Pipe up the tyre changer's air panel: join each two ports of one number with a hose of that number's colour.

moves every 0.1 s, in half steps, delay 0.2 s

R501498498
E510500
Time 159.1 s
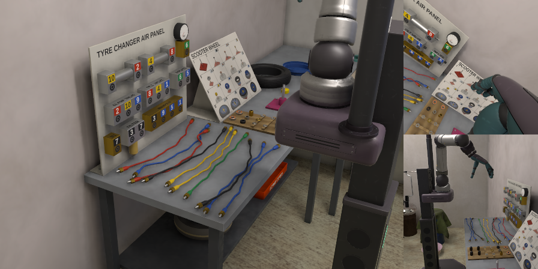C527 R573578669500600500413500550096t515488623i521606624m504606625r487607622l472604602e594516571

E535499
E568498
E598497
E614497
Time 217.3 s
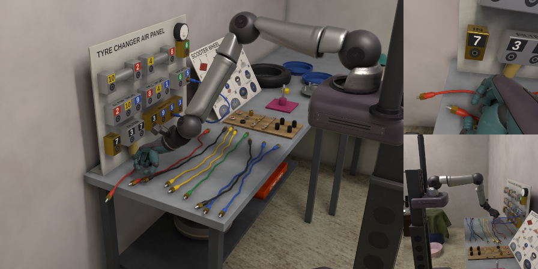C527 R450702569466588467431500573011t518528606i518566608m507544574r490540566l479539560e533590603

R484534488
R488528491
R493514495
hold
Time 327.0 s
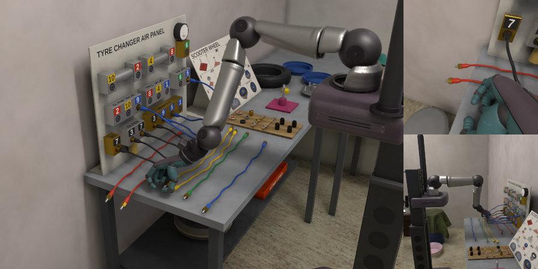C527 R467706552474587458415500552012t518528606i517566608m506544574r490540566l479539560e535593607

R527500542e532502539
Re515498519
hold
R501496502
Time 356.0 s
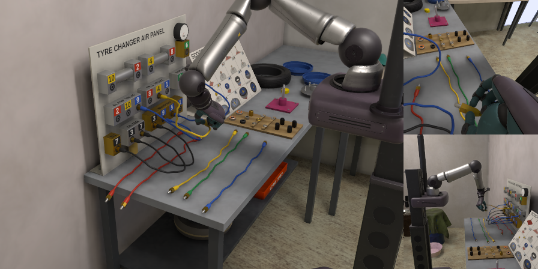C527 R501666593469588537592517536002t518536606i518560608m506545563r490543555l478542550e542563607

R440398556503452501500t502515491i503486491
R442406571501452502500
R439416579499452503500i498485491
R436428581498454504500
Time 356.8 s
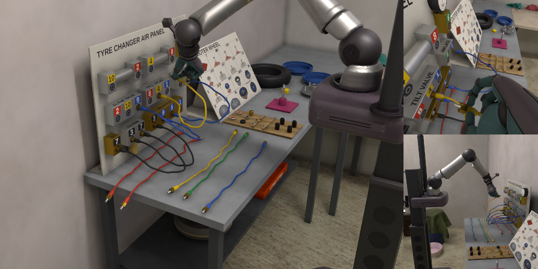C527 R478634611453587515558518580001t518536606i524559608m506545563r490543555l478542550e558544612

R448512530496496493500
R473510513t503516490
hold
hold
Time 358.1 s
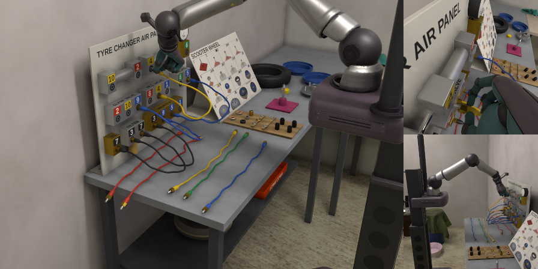C527 R463634621457590510555517582001t518536607i524559608m506545563r490543555l478542550e552553612

R496500505
R496498505
R495498507i503487493
R494496506
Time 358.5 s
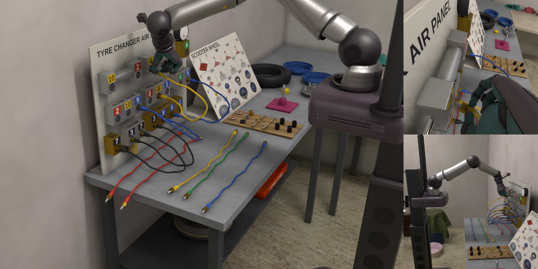C527 R463635621461591514565517574002t521536607i518559608m506545563r490543555l478542550e548556610

R494494506
R494490506t500516491i500485491
R493486508t500513493i499484489
R494482510t500509496i500483487
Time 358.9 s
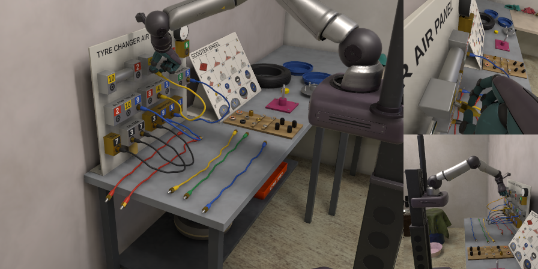C527 R462634622461591514565517574000t522538605i522561610m506545563r490543555l478542550e548557610

R497484506t498507498i501488492
R496488505
R494492506t496497505i499497502m500498512r500497511l501497509
R496498505t497498504
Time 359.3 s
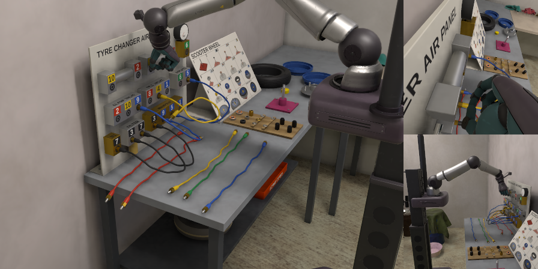C527 R460632623461591514565517574000t521544601i520555606m506545563r490543555l478542550e548556610

Rt498497503i500499500
Rt500506497i502492494m500500501r500500501l501500501
Ri502491494m500500497r500500497l501501497
Rt500502499i500497498
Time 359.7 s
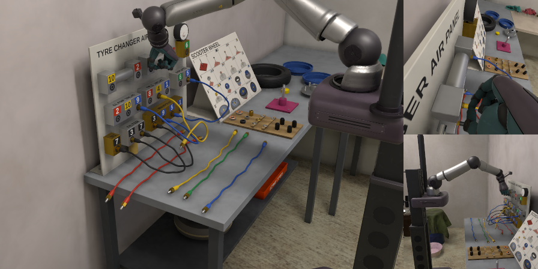C527 R459632624461591514565517574000t518542605i519554609m507543573r490540565l478539558e547557609

Rt500501500i500498499m500500497r500500497
Rt500501500m500500497r500500497l500500498
Rt500501500m500500497
Rt500501500i500498499m500501498r500501498
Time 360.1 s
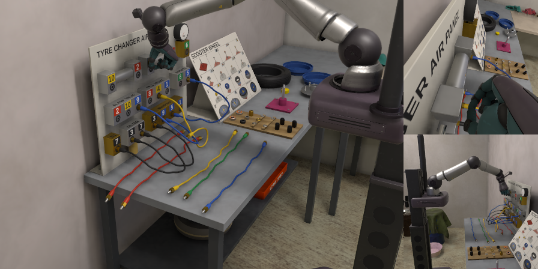C527 R459632624461591514565517574000t517542605i519553608m507543571r490540563l479540556e547557609

hold
Rt500500499
hold
hold
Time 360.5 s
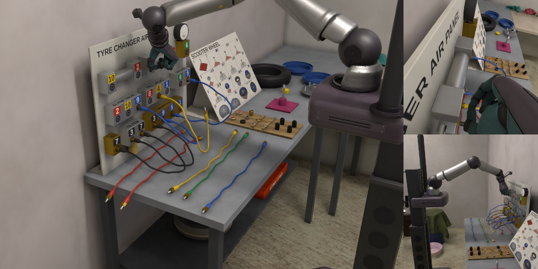C527 R459632624461591514565517574000t517542606i519553608m507544568r490541560l479540555e547557609

hold
Rt500501500
hold
hold
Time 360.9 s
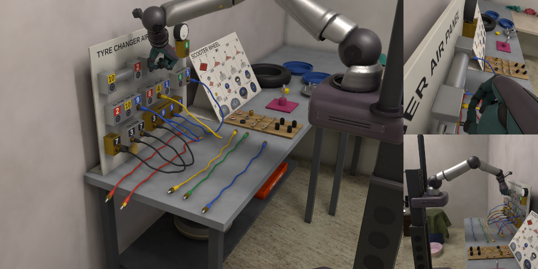C527 R459632624461591514565517574000t517541605i519553608m507544568r490541560l479540555e547557609

hold
hold
hold
hold
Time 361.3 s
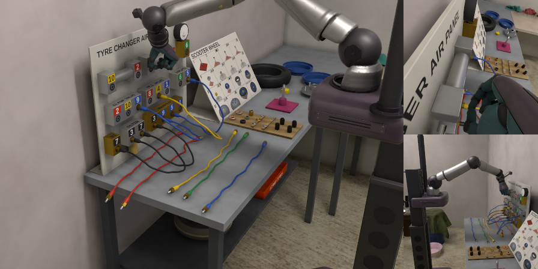C527 R459632624461591514565517574000t517541605i519553608m507544568r490541560l479540555e547557609

hold
hold
hold
Rt500502500
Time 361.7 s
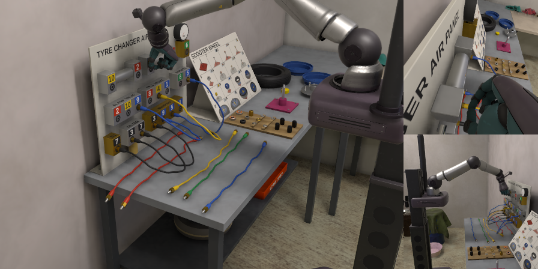C527 R459632624461591514565517574000t517541605i519553608m507544568r490541560l479540555e547557609

hold
hold
hold
hold
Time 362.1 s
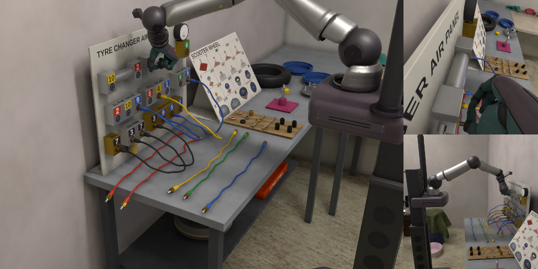C527 R459632624461591514565517574000t517542605i519553608m507544568r490541560l479540555e547557609

hold
hold
hold
hold
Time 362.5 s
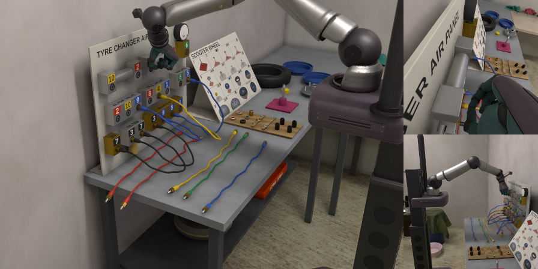C527 R459632624461591514565517574000t517542605i519553608m507544568r490541560l479540555e547557609

hold
hold
R521492492499500498500t501500500i500499499m500500501r500500501
R540486486499502498500t500495501i500504499m500500502r500500502l500500502
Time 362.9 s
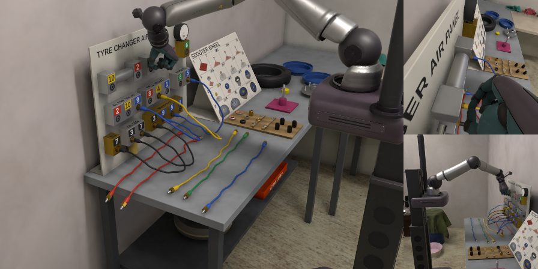C527 R459632624461591514565517574000t517542605i519553608m507544568r490541560l479540555e547557609

R570486481497504495500t500489501i499510500m499501503r500498503l500500503
R591496482495506491500t500487501i499512500m499501503r500498503l500500503
R605518494495510487500m500500502r500499503
R609542509494510485500i499504500m500500502l500500502
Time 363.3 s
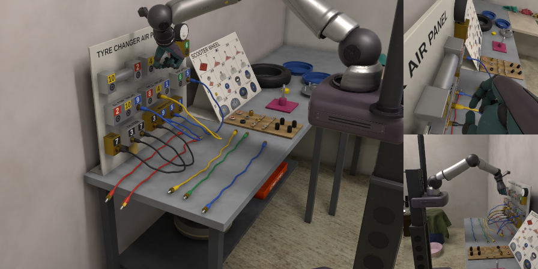C527 R465630622462591514566516573000t517538606i519557608m507544570r490540562l478540556e550553611

R601564523494510485500
R591576533494508485500m500499503r500501501
R579584540494508485500m500499501r500501501l501499501
R572590544495510484500m500499501
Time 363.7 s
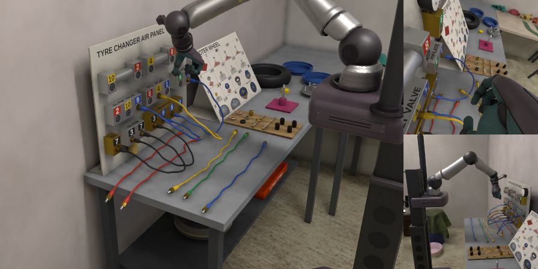C527 R485638623471595513572513569012t518528607i517566608m506545572r490539565l478540559e558549616

R567594544498514480500
R565596545499518475500m500500501
R562594547501522469500
R561590550501524469500
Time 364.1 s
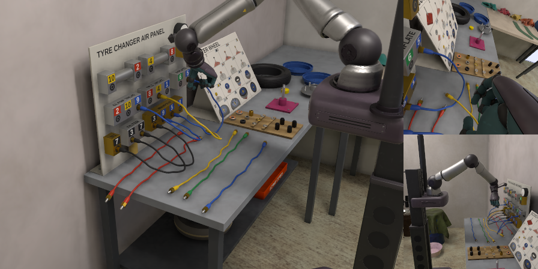C527 R497654631482598512577507563012t518528607i517566608m506543574r490540566l479539560e560555622

R556588549502526471500
R549586545499526475500
R535578533499522482500
R523564519497516488500
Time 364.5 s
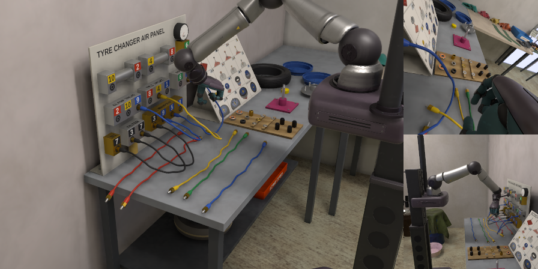C527 R507668638499599513585494553012t518528607i517566608m506543574r490540566l479539560e556567624

R512540509
hold
hold
hold
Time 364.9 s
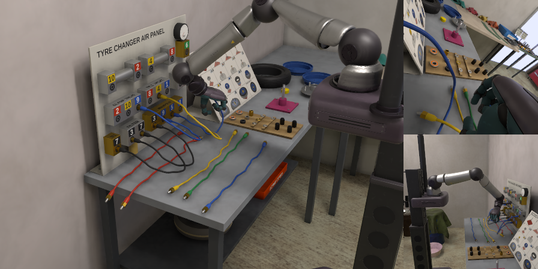C527 R512681643510599512589486544012t518528607i517566608m506543574r490540566l479539560e552578625

R495506503501500506500
R490512506502500511500
R481524511503502517500
R479536516501502522500
R477554525502502527500
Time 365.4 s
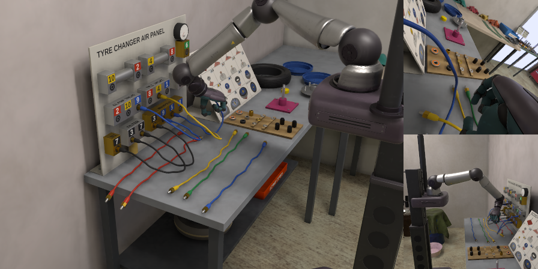C527 R511682643507599512589488543012t518528607i517566608m506543574r490540566l479539560e552579626

R480568530503502529500
R490570534502502524500
R501566530501504518500
R507552524500502512500
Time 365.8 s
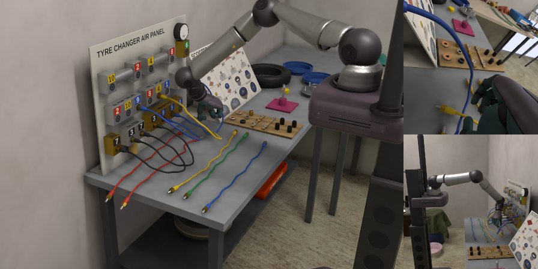C527 R506690647493599513591501542012t518528607i517566608m506543574r490540566l479539560e554583628

R510540517500502507500i500499500
R508522509
hold
R503502501
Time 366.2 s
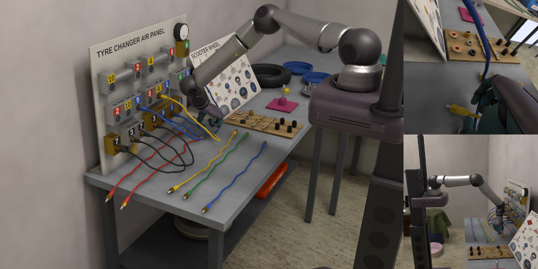C527 R506701652485598514591508541012t518528607i517566608m506543574r490540566l479539560e555589630

hold
hold
R502498499i500500499
R500500500
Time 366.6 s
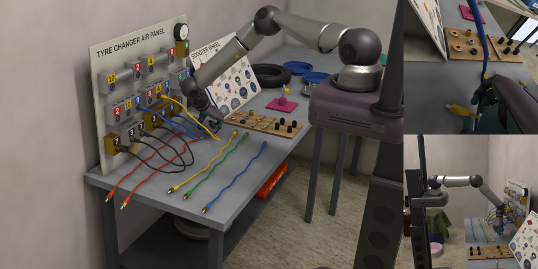C527 R507702652485598514591509541012t518528607i517566608m506543574r490540566l479539560e555590630

R499512505501496502500
R495528512501494502500
R495538515500494500500
R495536512
R500524507
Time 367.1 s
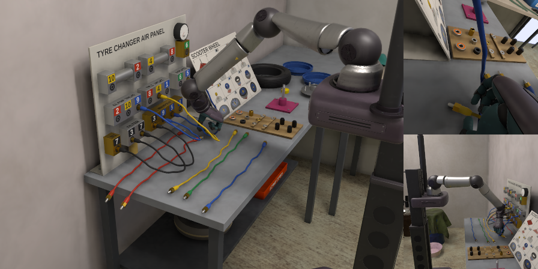C527 R506705654484598514590509543012t518528607i517566607m506544574r490540566l479539560e555592630

R501512502
Ri500500501
hold
R503502498499500503500t499501500
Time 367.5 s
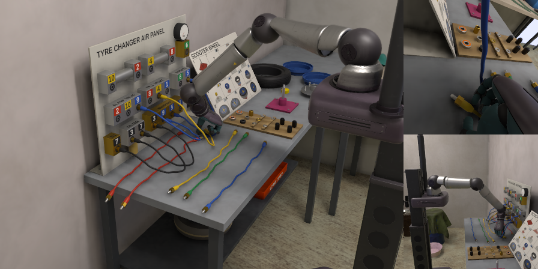C527 R505708655485598514590508544012t518528607i518565607m506544574r490540566l479539560e554596629

Rt499501499
R503502498i499500500
hold
Rt500505500i500495500
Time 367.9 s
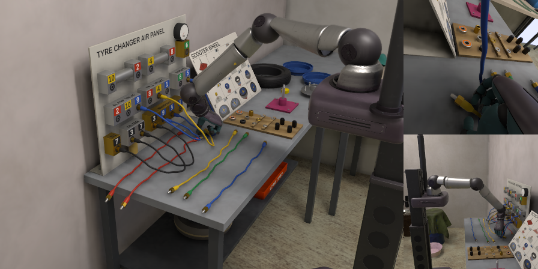C527 R505708655484598514590508544011t517528606i518565608m506544574r490540566l479539560e554596629

hold
Ri501495500
Ri501495500
Rt500501500i500495500
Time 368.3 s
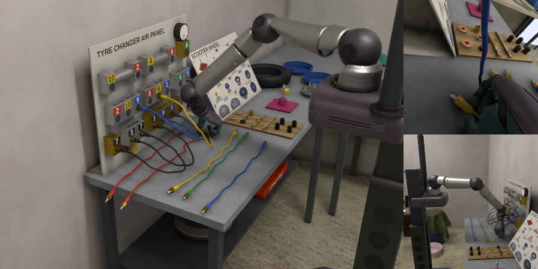C527 R505709655484598514590509544005t517532606i518561608m506544574r490540566l479539560e554596629

Rt500502500i500495500
Rt500503500i500495500
Rt501502499i501497498
Rt502509495i502491494m500500497r500500498l500500498
